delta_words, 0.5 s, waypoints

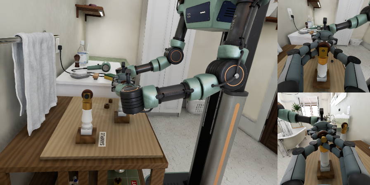R -47 218 790, 11 -2 -99, -99 0 -11, 5, tips 0 -13 145, 12 13 147, -12 4 143. L -40 212 753, -16 8 98, 99 0 16, 30, tips 0 25 145, 12 -23 146, -12 -22 147. Base. Camera 395, 3 30 95, 99 -10 0

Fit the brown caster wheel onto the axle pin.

R right 0 open 17t500492500i500506499m500513502 L right 0 open 15t500507500i500492500m500491500 B500500500
